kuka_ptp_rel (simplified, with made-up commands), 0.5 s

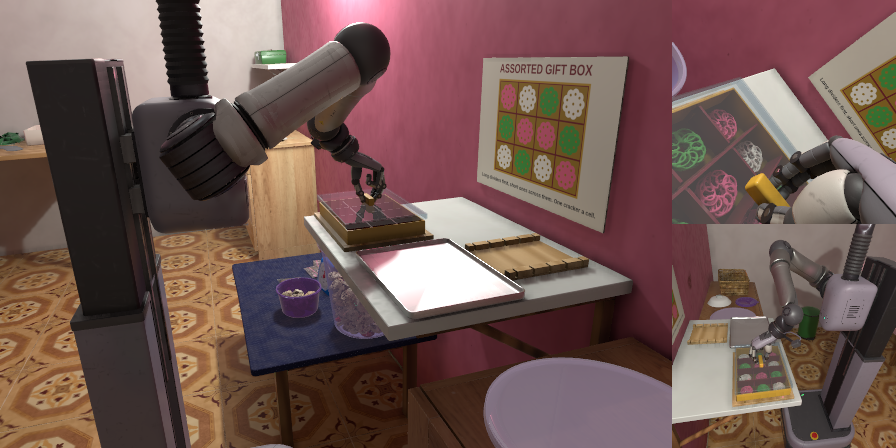R joints 120 -6 67 105 75 70 -69, 403 174 72, 2 -2 -100, 100 7 2, 9, tips 13 27 104, 19 49 105, 6 49 106, -8 36 47. Torso joints 700. Base. Camera 102 -879 382, 20 93 -32, 97 -22 -4

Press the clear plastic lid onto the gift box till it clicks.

PTP_REL {A1 -0.44, A2 -0.27, A3 -0.83, A4 0.50, A5 -1.48, A6 -0.57, A7 1.01}
GRIP(0.0)
